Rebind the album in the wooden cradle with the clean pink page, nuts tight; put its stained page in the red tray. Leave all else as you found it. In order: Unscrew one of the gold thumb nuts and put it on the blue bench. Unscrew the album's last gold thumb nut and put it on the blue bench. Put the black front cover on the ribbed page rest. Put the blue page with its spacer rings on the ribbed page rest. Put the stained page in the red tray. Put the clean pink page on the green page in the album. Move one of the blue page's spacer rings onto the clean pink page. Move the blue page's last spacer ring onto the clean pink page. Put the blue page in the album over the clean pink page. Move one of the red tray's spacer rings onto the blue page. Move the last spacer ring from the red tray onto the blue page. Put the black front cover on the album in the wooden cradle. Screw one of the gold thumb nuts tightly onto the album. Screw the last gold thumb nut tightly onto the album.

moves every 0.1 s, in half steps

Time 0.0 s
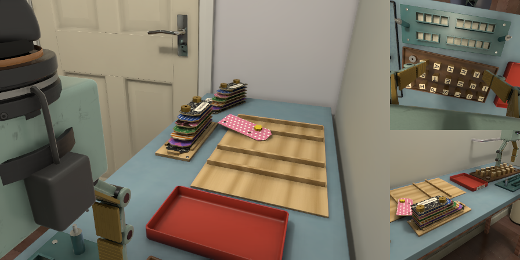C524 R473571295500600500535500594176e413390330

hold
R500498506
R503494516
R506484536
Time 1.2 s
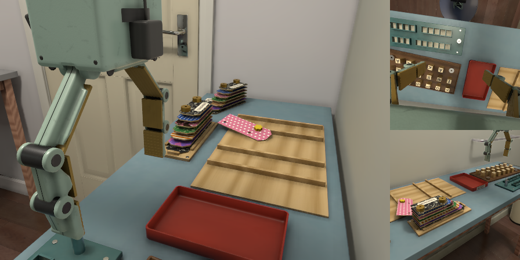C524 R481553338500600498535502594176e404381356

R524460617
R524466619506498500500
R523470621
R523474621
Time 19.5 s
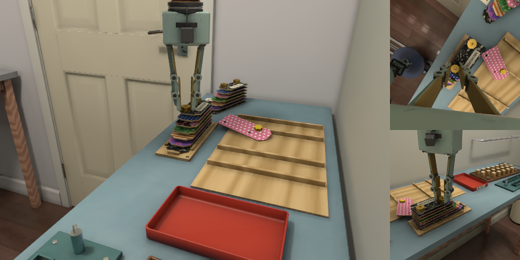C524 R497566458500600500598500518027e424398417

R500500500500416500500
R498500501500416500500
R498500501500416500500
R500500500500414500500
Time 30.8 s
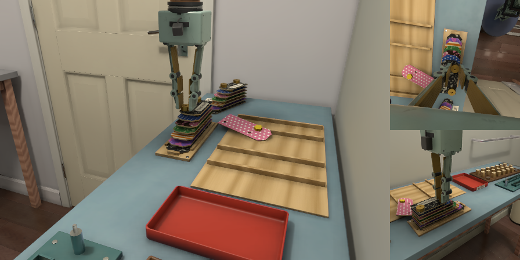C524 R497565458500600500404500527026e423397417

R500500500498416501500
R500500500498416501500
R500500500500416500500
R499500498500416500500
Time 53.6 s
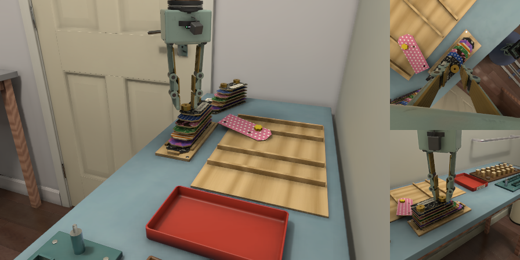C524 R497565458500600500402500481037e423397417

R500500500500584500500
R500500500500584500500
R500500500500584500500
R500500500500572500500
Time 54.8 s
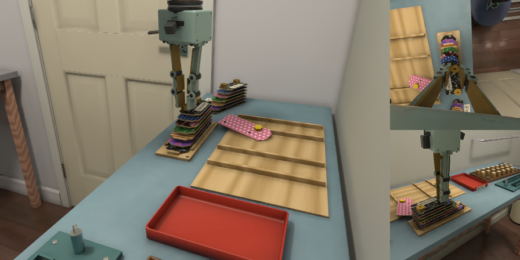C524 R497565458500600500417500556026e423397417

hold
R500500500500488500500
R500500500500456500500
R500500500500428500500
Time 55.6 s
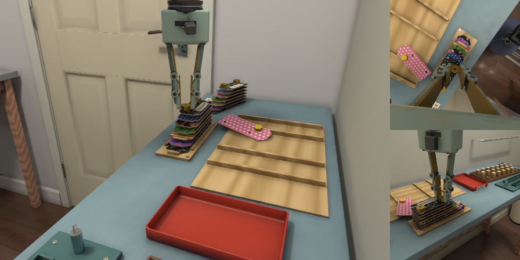C524 R497565458500600500401500486026e423397417

R500500500500416500500
R500500500500416500500
R500500500500416500500
R500500500500416500500
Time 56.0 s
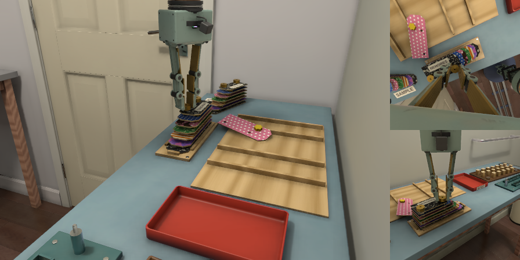C524 R497565458500600500426500432026e423397417

R500500500500416500500
R500500500500416500500
R500498500500416500500
R500498500500416500500
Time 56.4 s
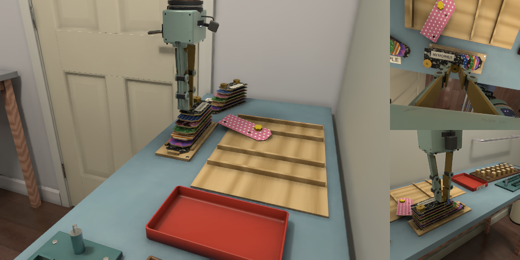C524 R497565458500600500478500402026e423397417

R500500500500416500500
R500500500500426500500
R500498500500456500500
R500494500
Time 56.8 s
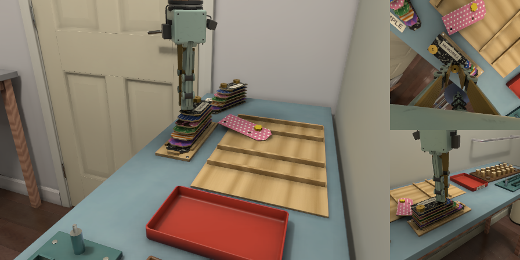C524 R497564458500600500527500404026e423397417

R500494500500498500500
R500496500
R500498500
hold
hold
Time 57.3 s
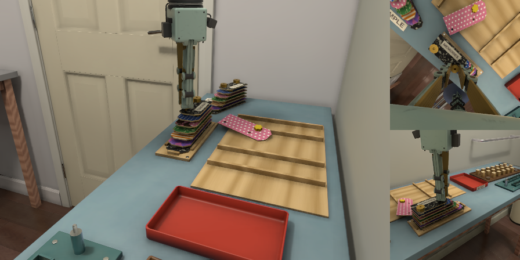C524 R497563458500600500528500404026e423397417

R500494500500504500500
R499486496500512500500
R497478484500530500500
R493478468500548500500
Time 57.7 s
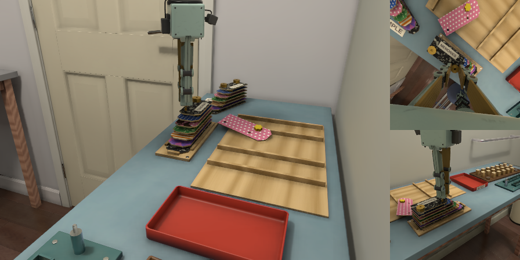C524 R497561456500600500518500402026e421395415

R487482445500564500500
R484488429500574500500
R482494417498580501500
R483498415499582503500
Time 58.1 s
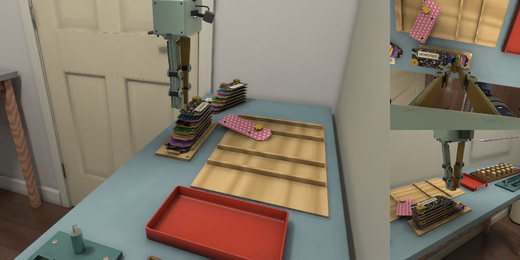C524 R493558441501600501461501408026e417391407

R482502413497582503500
R482500411496580501500
R480500414496580501500
R480500414496580501500
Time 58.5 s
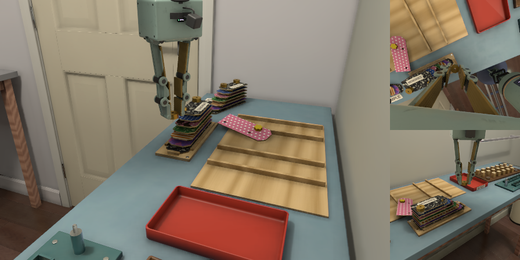C524 R490558425500600501421501439026e414387398

R482500413496582501500
R484502417496582501500
R485512427496580501500
R486524437496580501500
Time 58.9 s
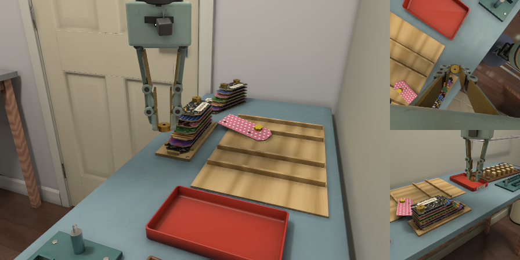C524 R486559408500600502400500494026e412385389

R490540453496580501500
R493556467496582501500
R499570484497580499500
R500578494497578499500
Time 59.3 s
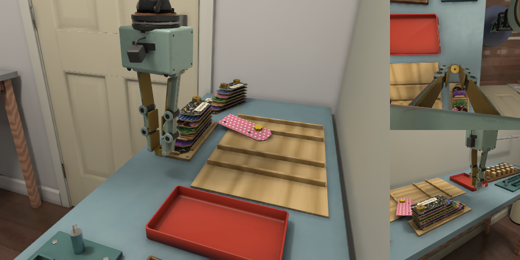C524 R485572401500600500417499555026e420388387

R499574498497570499500
R500564500499560498500
R498548501500546500500
R498534501502530499500
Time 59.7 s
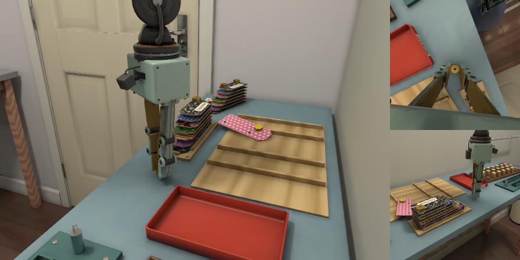C524 R485584400500600500442500582026e430395390

R500522500500516500500
R500516500499506498511
R500508500
hold
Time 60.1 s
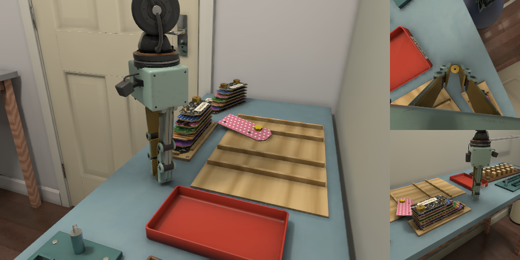C524 R485587401500600500449500586027e433397390

hold
hold
hold
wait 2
R500490500
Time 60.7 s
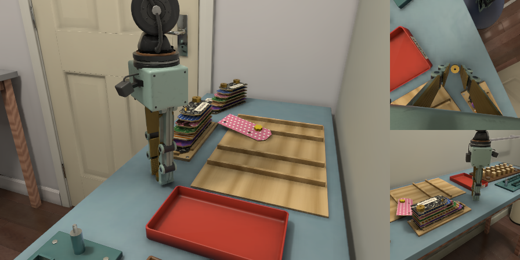C524 R485587400500600500448500586037e433397390

R500480500500502500500
R500468500500510500500
R502460499500522500500
R502442499500540500500
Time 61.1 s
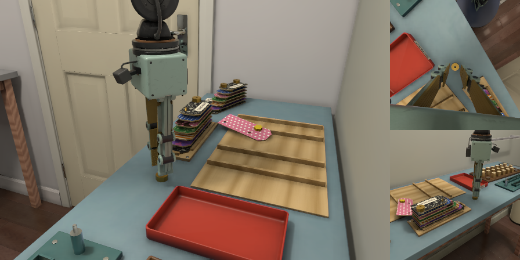C524 R485580400500600500458500591037e428394389

R500426500501554502500
R499416504501564502500
R501418510501568502500
R506432523500568500500
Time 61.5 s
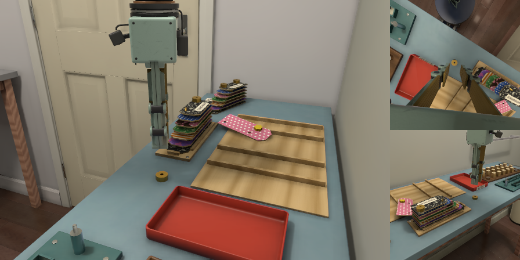C524 R485565401500600500496500600037e416386387

R511448538500566500500
R517470562501566502500
R521486578501570502500
R523498590501570502500
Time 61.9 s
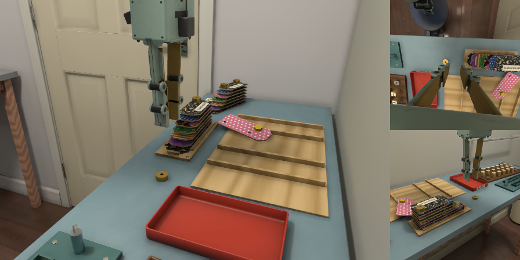C524 R489558415500600499549501587037e412385392

R523500596501570502500
R525500595502570499500
R525502595504570499500
R525500595504570499500
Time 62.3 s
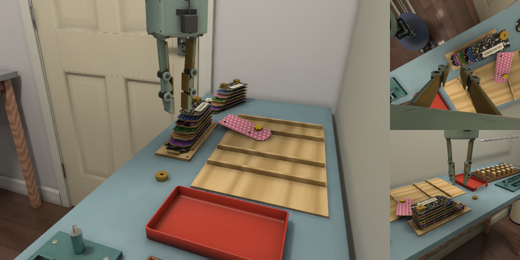C524 R493557434499600499585501552037e416389402

R525502595504570499500
R525502597504572499500
R525502597504574499500
R526500599504574499500
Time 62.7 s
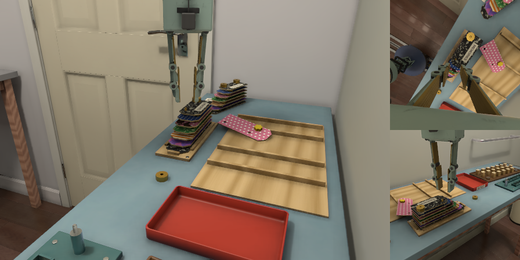C524 R498557454499600499600501503037e420394412

R526502599502572499500
R525502595501570497500
R524506587503568497500
R519510574503562497500
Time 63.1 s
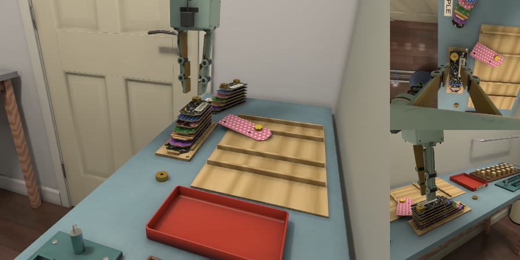C524 R503558473499600498589500454037e424400423

R515518554504552499500
R509524537504542499500
R504522518504528499500
R500514506504516499500
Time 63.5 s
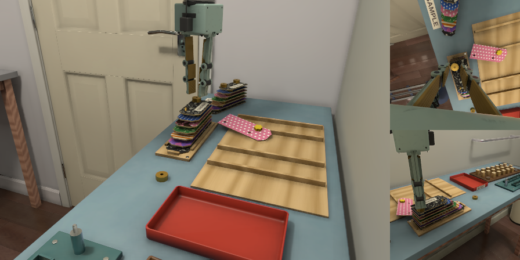C524 R505562479499600499575500433037e427405429

hold
R501502497502502499500
hold
R500500500
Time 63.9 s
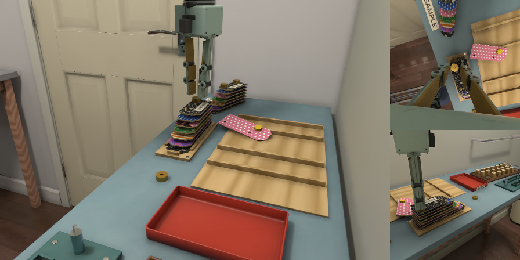C524 R505563479500600500572500431037e428405429

hold
hold
hold
R500508500
R498516501
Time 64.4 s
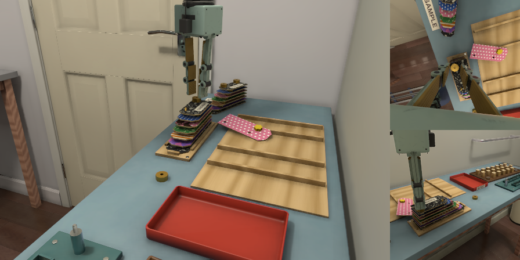C524 R505563480500600500573500431037e428405429

R498520501
R499514503
R499508503
hold
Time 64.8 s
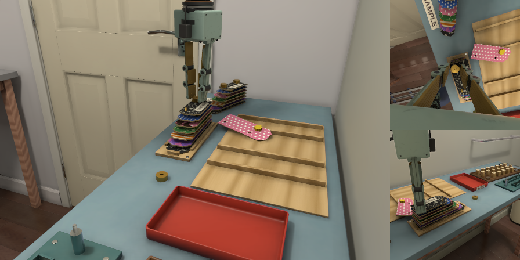C524 R504566480500600500573500431037e429406430

hold
R500500500500500500480
hold
hold
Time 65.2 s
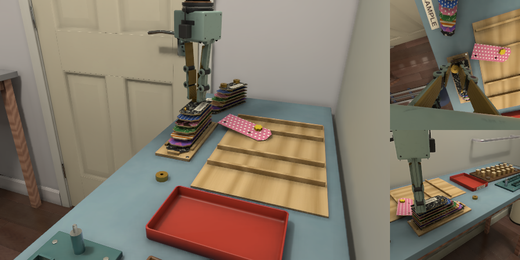C524 R504566480500600500573500431028e429406430

hold
hold
hold
R500500500500496500500
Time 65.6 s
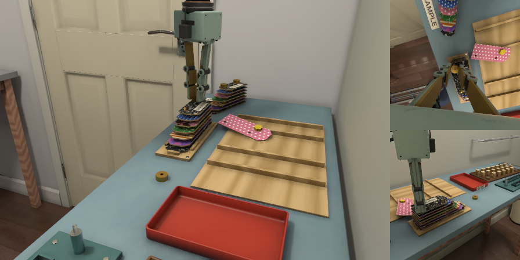C524 R504566480500600500573500431026e429406430

R500500500500466500500
R500500500500434500500
R500500500500418500500
R500500500500414500500
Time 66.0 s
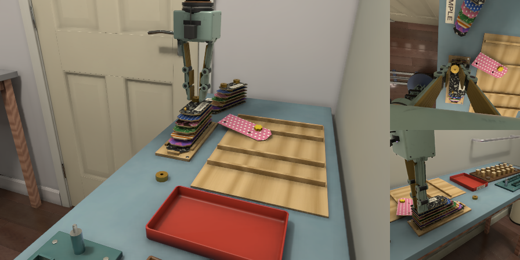C524 R504566480500600500595500469026e429406430

R500500500502414499500
R500500500502414499500
R499500498502414499500
R500500500500414500500
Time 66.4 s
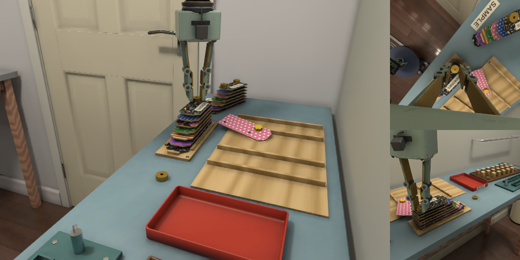C524 R504566480500600500595500530026e429406430

R500500500500416500500
R500500500500416500500
R502500499502414499500
R502500499502414499500
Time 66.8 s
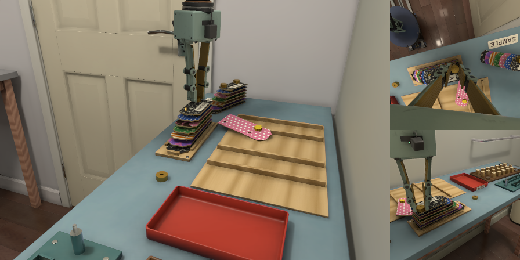C524 R504566480499600500561501579026e429406430

R500500500502416499500
R500500500502416499500
R500500500501414497500
R500500500502414499500
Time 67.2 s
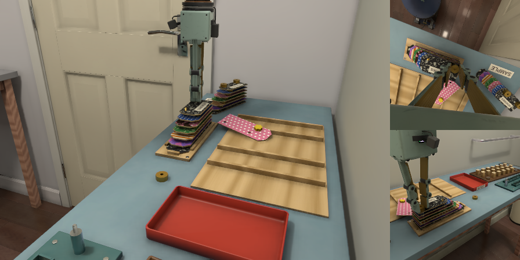C524 R504566480500600499505501600026e429406430

R501500502502414499500
R501500502502416499500
R500500500502416499500
R500500500502416499500
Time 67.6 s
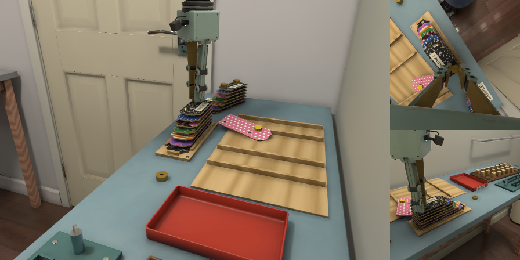C524 R504566480500600499448501585026e429406430

R500500500503414501500
R500500500503414501500
R498500501502414499500
R498500501502416499500
